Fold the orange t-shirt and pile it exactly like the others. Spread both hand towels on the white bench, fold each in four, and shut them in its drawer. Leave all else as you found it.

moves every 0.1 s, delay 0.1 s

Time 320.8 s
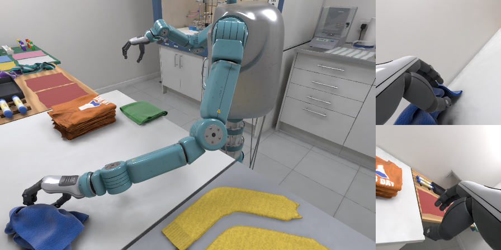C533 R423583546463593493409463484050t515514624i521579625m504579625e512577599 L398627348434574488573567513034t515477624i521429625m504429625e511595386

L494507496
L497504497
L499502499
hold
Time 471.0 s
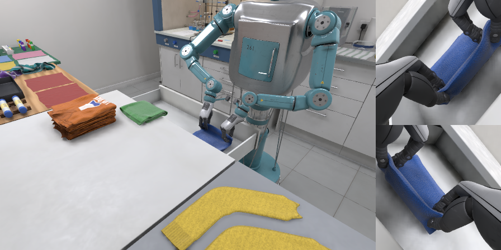C533 R522663497504600505444507418006t515531626i522552626m504552626e500587576 L546663471505600504585494552005t516469626i522450626m504449626e636605463

R500507501502500499500 L502508500
R500504501
hold
hold
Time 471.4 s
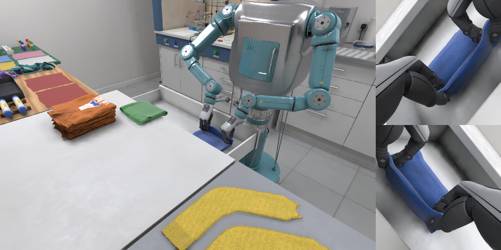C533 R522665498506600507444509418006t515531626i522552626m504552626e500587574 L547665471507600504585492552005t516470626i522450626m504449626e635605464

R499501501t501515496i499495498m500497498 L501501500500500499500t500485496i498507498m500501499
R500500502t501503498i500508500m500509500 Lt500497498i499492501m500489500
Rt500489499i500521501m500520500 L502500500t500511499i500477501m500481501
R500500502t500484499i499522500m500524500 L502500500t500516498i500473500m500478500
R501500501t500482499i499523498m500520499 L501500501t500517499i499474497m500483500
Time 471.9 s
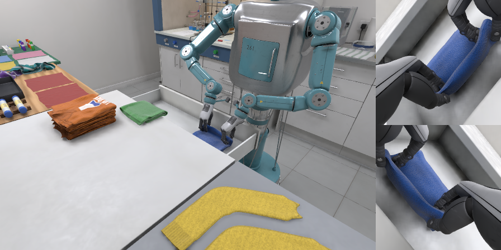C533 R522665498505600507444509418023t515527625i522564626m504565626e500587575 L548665472508600504585491552022t516474625i522438628m504436626e636605464

R502499501t500490499i499517497m500513499 L501499501t500509499i499481495m500484498
R502499501t500497500i500507499m501508499 L501499502501500499500i499487496m500488499
R502499501i500500501 L501499501i500496499m500491499
R502499501i500497501m501500500 L500499501i500503502
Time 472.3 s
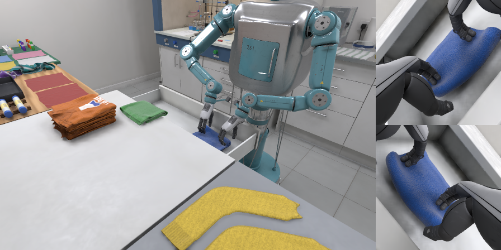C533 R523664499505600508444509418054t515514624i521583624m504582625e500587575 L548664472509600505585490552055t515486624i521415623m504417624e636605464

R501499501501500499500i500497501m500497501 L501499501i501506502m500498500
R501499501 L501499502i500505502m500501501
R501499501 L501499502t500499500i500503501m500504501
R502499501 L501499501m500505501
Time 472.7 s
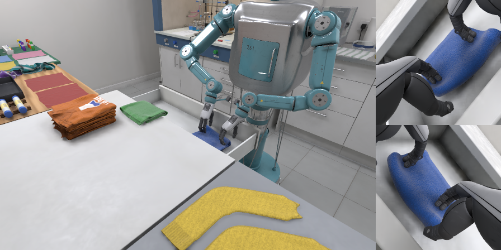C533 R523664499506599508444510418051t515514625i521580626m505580626e500587575 L549664473509600505585490552054t515486624i521420625m504415625e636605464

R502499501 L502499501m500504500
R501499501 L502499501
R501499502 L501499501
Lm500501500
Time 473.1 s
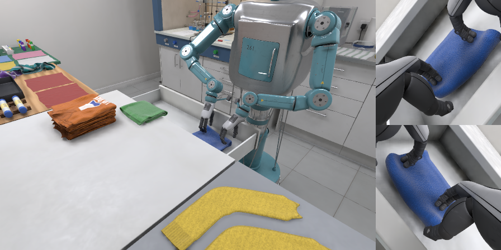C533 R524663500506599508444510418050t515514625i521579626m504580626e500587575 L549663473508600505585490552050t516486624i521421625m504420625e637605464

hold
hold
R503496502501500500500 L503496503501500499500
R505492504502500499500 L506492505501500498500
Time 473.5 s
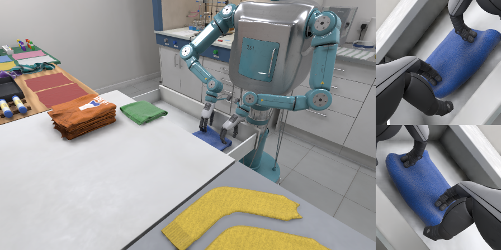C533 R524663500506599509444511418050t515514625i521579626m504580626e500587576 L549663473509599505585490552050t516486624i521421625m504420625e637605464

R505489505502500499500 L506489505501500498500
R504488504502500499500 L504488504501500498500
R502486502 L502486503
R500484500499501500500 L500485500500500501500
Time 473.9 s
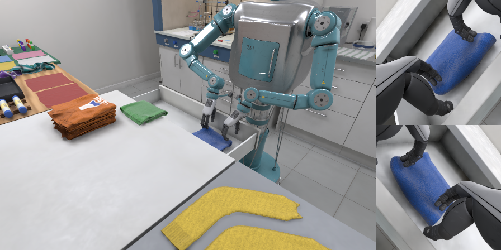C533 R526659502507599511444513418050t515514625i521579626m504579626e499586576 L552659475511599507585487552050t516486624i521421625m504421625e638605464

R498482498498500501500e494493500 L498483498499500502500e499497493
R497481497498500502500e493491499 L496481497498500502500
R495480495497500502500 L494479495498500503500
R494479494497500502500 L494479494498500503500
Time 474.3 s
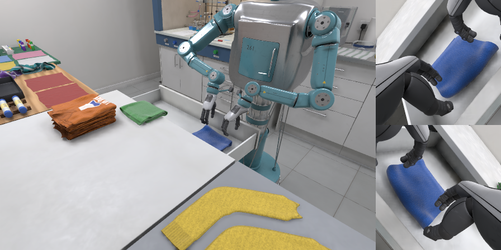C533 R525651501506599509443510418050t515514625i521579626m504579626e497583577 L550651475509599505585490552050t516486624i521421625m504421625e637604462

R493479494497500502500 L494479494498500504500
R492480495496500503500 L493480495497500504500
R491480495495500503500 L492480495497500505500
R491481495495500503500 L491481495497500505500
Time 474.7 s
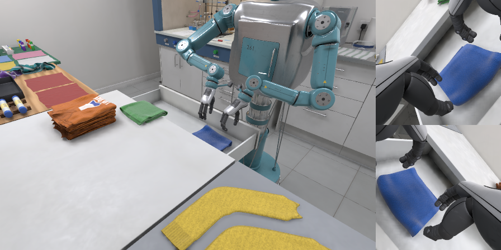C533 R522642499502600503443503418050t515514625i521579626m504579626e494580577 L547642472503600501585497552050t516486624i521421625m504421625e636603460

R490483496495500504500 L490482495497500505500
R489484496495500504500 L489484496497500505500
R489485497496500503500e494491504 L489485497497500504500
R489486497496500502500 L489487497497500504500
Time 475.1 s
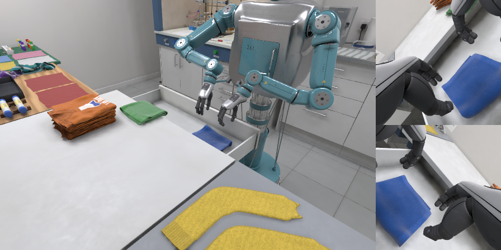C533 R518635497497600496443495418050t515514625i521579626m504579626e493577580 L543635470495600497585505552050t516486624i521421625m504421625e634603459

R490488497496500502500 L489488497498500504500
R490489497497500502500 L490489497498500504500
R490491498497500502500 L491490497498500503500
R491492498497500502500 L492492498498500502500
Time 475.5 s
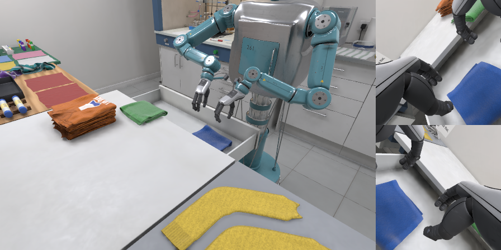C533 R513630495494599491444489418050t515514625i521579626m504579626e491574581 L538630469490599494585512552050t516486624i521421625m504421625e631602459

L495495499
R498498499 L498498500500500501500
hold
hold
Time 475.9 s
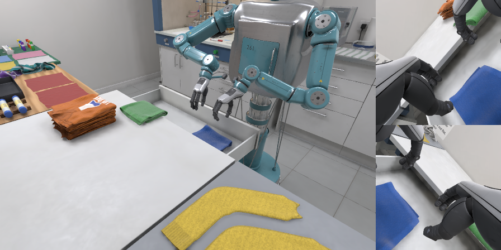C533 R511628495493599489444486418050t515514625i521579626m504579626e490573583 L536628468488599493584514552050t516486624i521421625m504421625e629602459

hold
B500497500
B498489500
B495477500
B493465500
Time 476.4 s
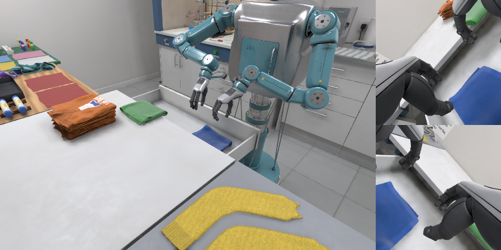C533 R510628496492599489444487418050t515514625i521579626m504579626e489573584 L536628469488599493584514552050t516486624i521421625m504421625e629602460

B491455500
B489447500
B488442501
B487439501
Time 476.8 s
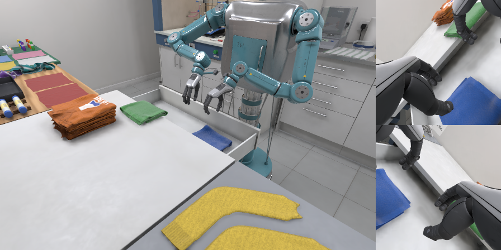C533 R500628512492599489444487418050t515514625i521579626m504579626e479573600 L525628486488599493584514552050t516486624i521421625m504421625e618602477

B487439500
B487441500
B489445500
B490451500
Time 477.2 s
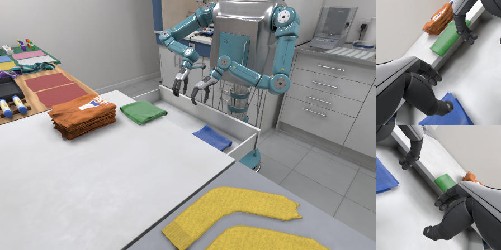C533 R486628536493599489444486418050t515514625i521579626m504579626e465573624 L511628510488599493584514552050t516486624i521421625m504421625e604602500

B492460500
B494471500
B496483500
hold
